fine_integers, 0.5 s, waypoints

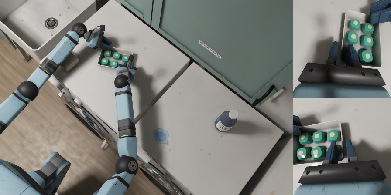R 842 151 46, 71 40 -58, 49 -87 0, 24. L 854 316 46, 40 -71 -58, -87 -49 1, 24. Camera 341 -330 1497, 28 19 -94, 66 -75 4
84155,15108,4563,-25164,-6622,-12917,2401,85388,31644,4584,21065,-12234,10894,2397

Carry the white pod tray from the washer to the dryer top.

82968,13631,8491,-25133,-6637,-12988,2401,85032,33539,8445,21076,-12228,10966,2398
